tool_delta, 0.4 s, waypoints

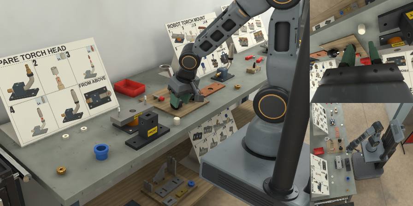R 92 513 1047, -14 96 25, -81 3 -58, 37. Base. Camera 616, 0 45 89, 100 -1 0

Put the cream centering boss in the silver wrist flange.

R504504578497501504500 B500500500
